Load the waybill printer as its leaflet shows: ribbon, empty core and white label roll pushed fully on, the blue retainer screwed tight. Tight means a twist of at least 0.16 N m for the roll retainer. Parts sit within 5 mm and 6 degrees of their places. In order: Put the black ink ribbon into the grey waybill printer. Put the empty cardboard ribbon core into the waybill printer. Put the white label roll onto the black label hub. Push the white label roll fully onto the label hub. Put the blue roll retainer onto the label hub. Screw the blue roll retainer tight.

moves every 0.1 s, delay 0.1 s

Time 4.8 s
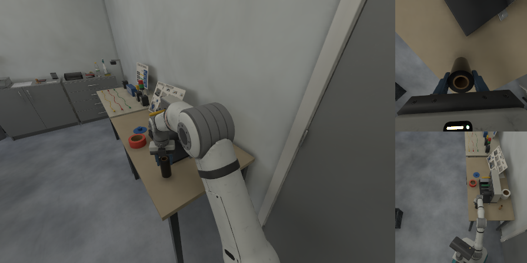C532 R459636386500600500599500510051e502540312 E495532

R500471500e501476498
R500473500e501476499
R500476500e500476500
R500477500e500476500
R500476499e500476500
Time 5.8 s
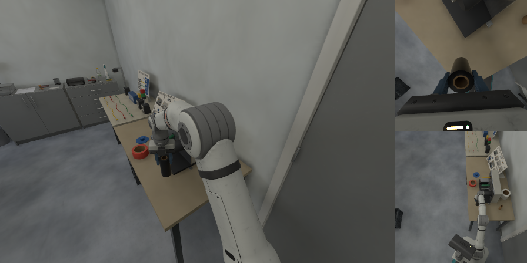C532 R459634386500600500599500510051e502539312 E495532

R500477500e500477500
R500476500e500477500
R501476500e500477500
R501477500e500477500
R500477500e500477500
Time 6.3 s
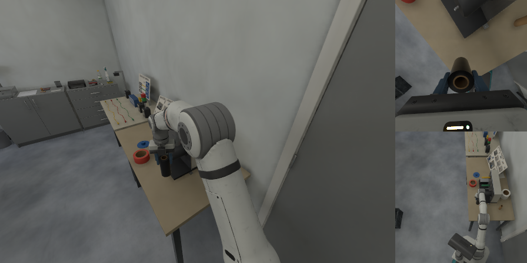C532 R459634386500600500599500510051e502539312 E495532

R500477499e500477500
R500476499e500477499
R500477500e500478499
R500478500e500478500
R500480500e499478501
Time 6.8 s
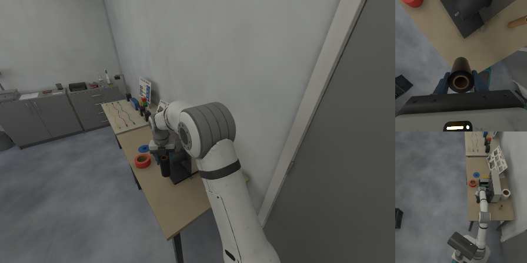C532 R459634386500600500599500510051e502539312 E495532

R500483500e499479501
R500488500e499485501
R500494500
hold
hold
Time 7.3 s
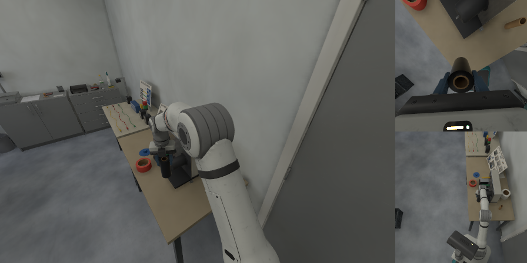C532 R459636386500600500599500510051e501540312 E495532

hold
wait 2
B500500503
B500500509
B500500518
R500499499 B500500530
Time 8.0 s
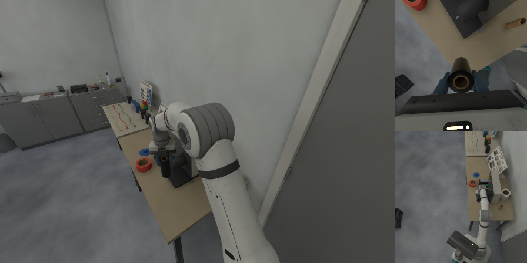C532 R459636386500600500599500510051e502540312 E495532

R499499498 B500501542
B500501552
R499499499 B501502563
B501503573
R499499499 B502504583
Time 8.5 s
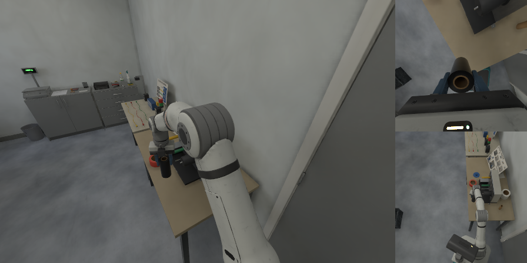C532 R458636386500600500599500510051e502540313 E495532

B501505590
R499500500500499500500 B501507598
B502509604
R499499499 B502511608
B501512607
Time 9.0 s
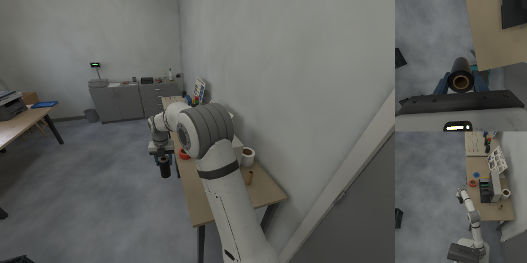C532 R458636386500600500599500511051e503540313 E495532

B501515609
R500497498 B504520604
B502521601
B499518599
B499522600
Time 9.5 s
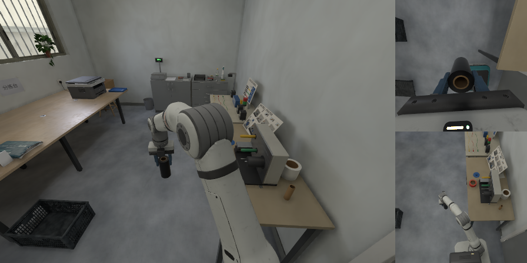C532 R458637385501600499599500511051e504540312 E496532

B501529587
B499528585
B500527592
B503532588
B504535580
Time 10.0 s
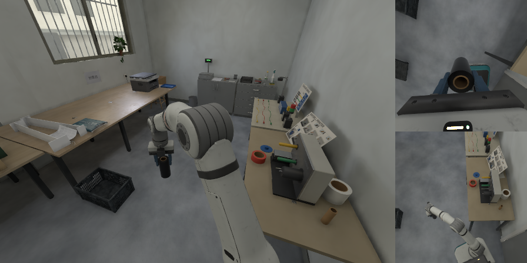C532 R457635386500600500599500511051e501540314 E495532

B504533577
R504496497 B506534570
B509540547
B507539535
R501502502 B504537525
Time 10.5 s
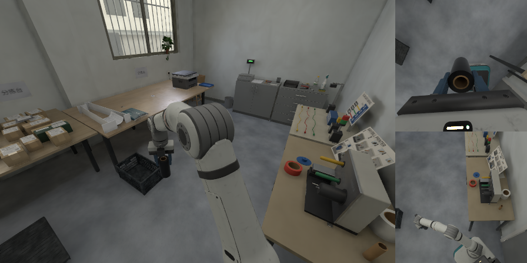C532 R458636385501600500599499511051e503540311 E495532

R505495497 B503539519
B503540510
R499502503500501500500 B502540509
B505540504
B509541502
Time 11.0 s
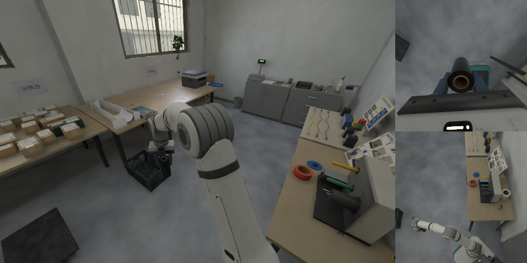C532 R458636386500600500599500510051e502540312 E495532

B516541497
B522541491
B527540488
B533540486
B538539485
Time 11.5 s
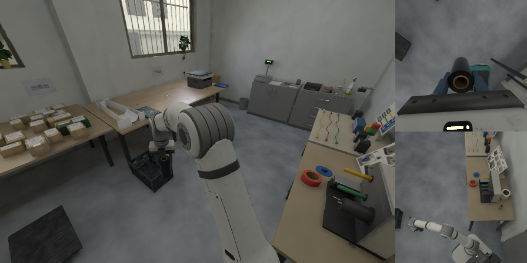C532 R458636386500600500599500510051e501540311 E495532

R500500501 B542539485
B545538485
B549538485
B552537486
R500499500 B554537486
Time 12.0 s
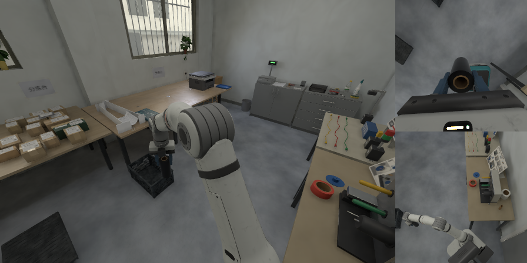C532 R458636386500600500599500510051e502540310 E495532

B554536486
B555536486
B554536485
B553535485
B551535485
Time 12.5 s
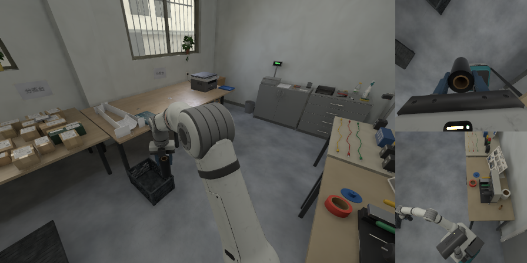C532 R458636386500600500599500510051e502540309 E495532

B548534485
B545534485
B541534484
B536534484
B530533483
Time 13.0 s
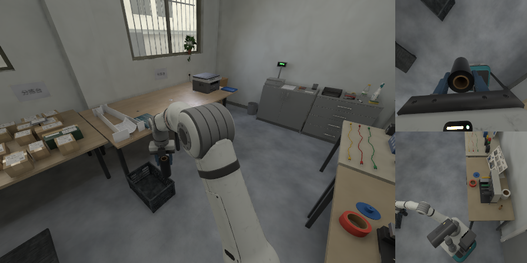C532 R458636386500600500599500510051e502540310 E495532

B524533483
B518533482
B512533482
B507533481
B505533476
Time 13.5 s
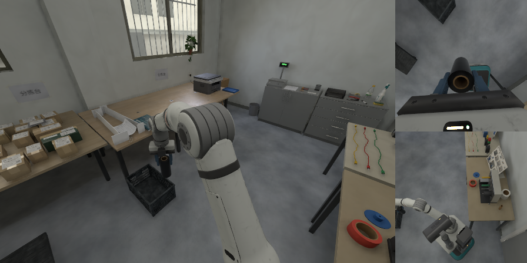C532 R458636386500600500599500510051e502540312 E495532

B507533469
R501499500 B512532460
B517532446
B521531429
R502500502 B525529415
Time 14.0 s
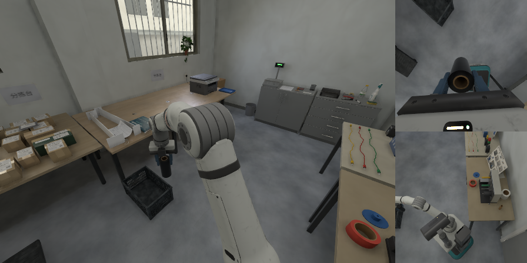C532 R459636386500600500599500510051e501540311 E495532

B529527402
B533525390
R502500502 B536522379
B540519369
B544515365
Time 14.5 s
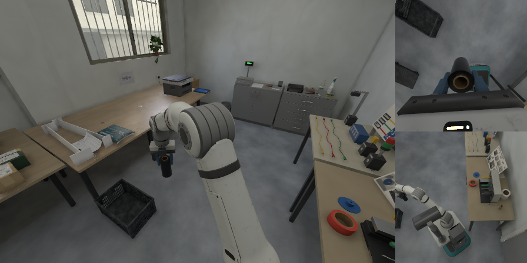C532 R459636386500600500599500510051e501540310 E495532

R502500502 B545513358
B546510349
R500499499500501500500 B549504349
R502500500 B550500351
B549497349
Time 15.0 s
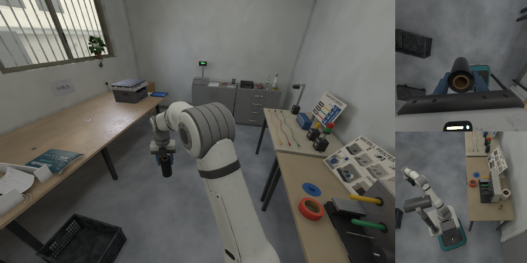C532 R459636387500600500600500509051e500540309 E495532

B549493350
B551487366
B549486379
B543486388
B542481413
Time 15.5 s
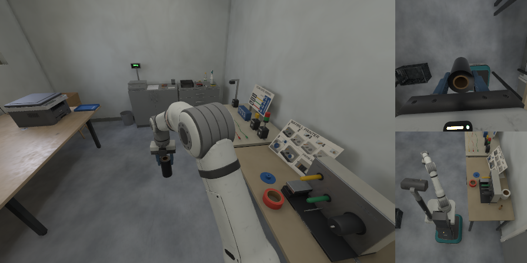C532 R460636386500600500600500509051e500540308 E495532

R500498499500499500500 B540476440
R500499499 B535474445
B530472449
B527469461
R500499499 B524467470
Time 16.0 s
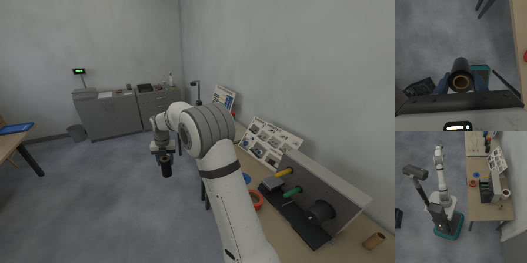C532 R459636386500600499599500510051e501540311 E495532

B520466478
R499499499 B515466487
B510465499
R499498497
hold
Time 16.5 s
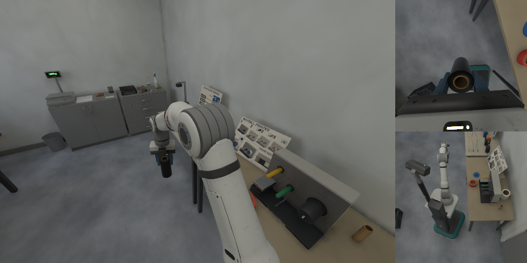C532 R459636386500600499599500510051e502540312 E495532

hold
hold
hold
hold
hold
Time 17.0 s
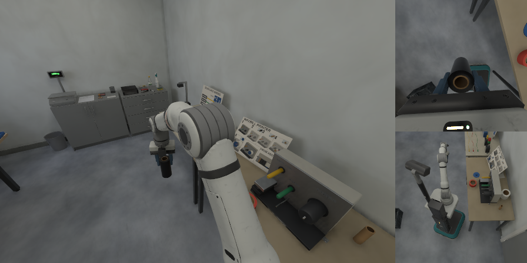C532 R459636386500600500599500510051e502540312 E495532

hold
R509503498500499496500 B500500500
R520508495501497492500
R533514491501496487500
R540517491501495484500
R544520491501494482500
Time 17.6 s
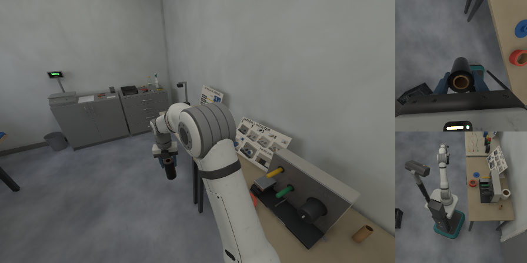C532 R466639384509600501599491513051e502539312 E495532

R546519489501493481500
R547519489501493481500
R547519490501493481500
R547519491501493481500
R547518490501493481500
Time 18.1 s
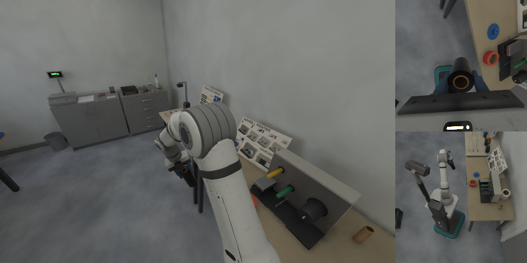C532 R489649379540592504589461524051e502539312 E495532

R547518490500494481500
R547518490500493480500
R548518490500493480500
R548517489500493481500
R548517489500493482500
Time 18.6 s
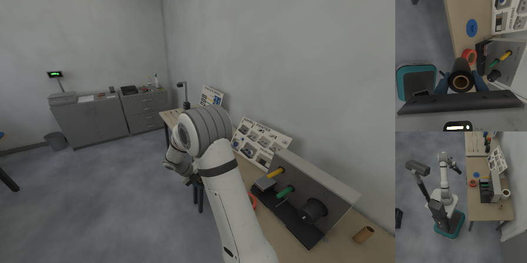C532 R512658374566574511568435533051e501542316 E495532

R548517490500492481500
R548517490500492481500
R548517490500492481500
R548517489500492482500
R548517488500492482500
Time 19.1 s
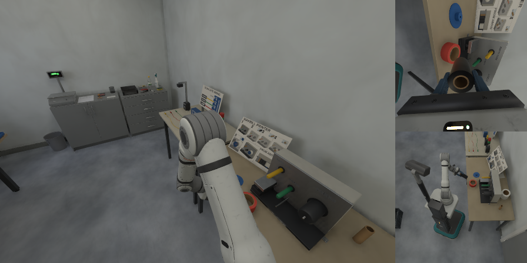C532 R536667369584551521540418541051e501550326 E495532

R549517488500492481500
R549517488500491481500
R549517488499491482500
R549517487499491482500
R550517486500490482500
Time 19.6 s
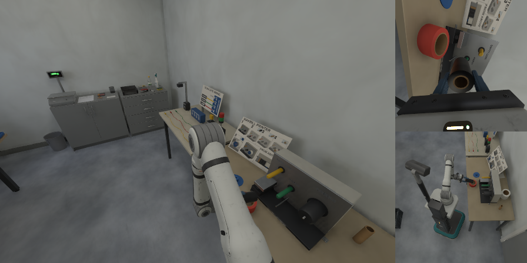C532 R559675363591524534506411545051e506568342 E495532

R547517486500490483500
R538514487500492487500
R527509490500494491500
R514504494501497495500
hold
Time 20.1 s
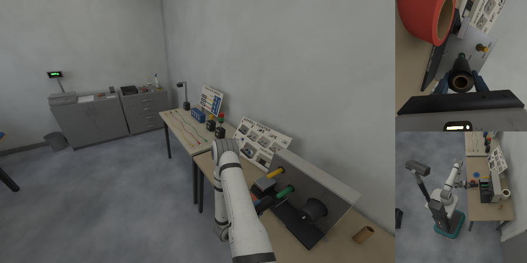C532 R579683357588502547478413545051e525593357 E495532

hold
hold
hold
R508499505
R516499510
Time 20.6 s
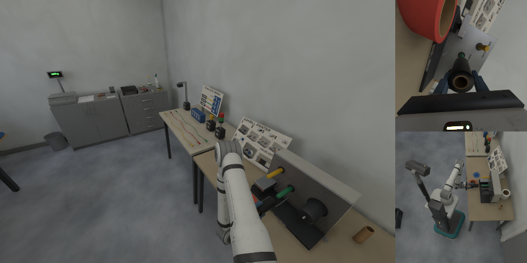C532 R581683357588500548476413544051e527595357 E495532

R521498512
R520498511500501500500
R516498510
R515499509
R515499508
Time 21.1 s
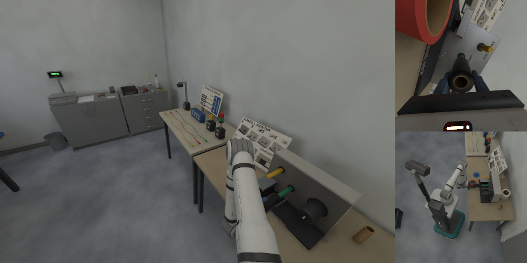C532 R589683362588501547477413544051e539592357 E495532

R517499509
R521499511
R525500513
R527500514
R527499514
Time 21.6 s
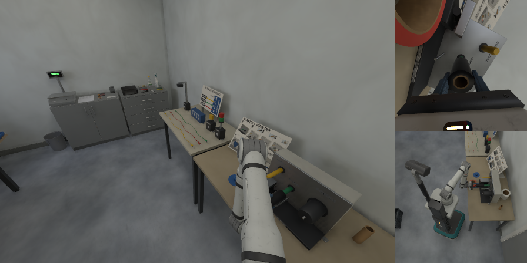C532 R599683367588501547477413544051e550591355 E495532

R527499514
R527499514
R523499512
R517499510
R512499506
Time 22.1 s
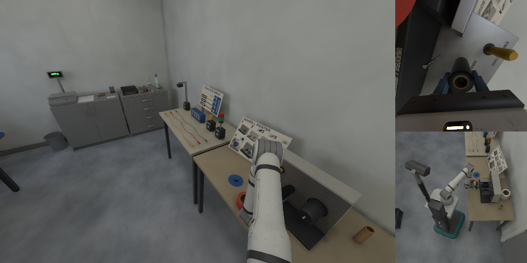C532 R612683374588501547477413544051e562589351 E495532

R509499504
R505499502
hold
hold
E492502
E468509
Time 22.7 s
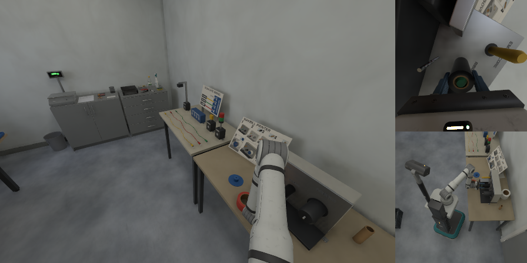C532 R616683376588500547477413544051e565589351 E495532

E434519
E400529
E379535
E375536
E392531
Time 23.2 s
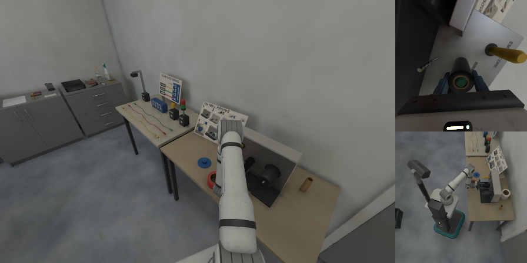C537 R560680407568500573464413534051e520587366 E477537

E424522
hold
hold
hold
hold
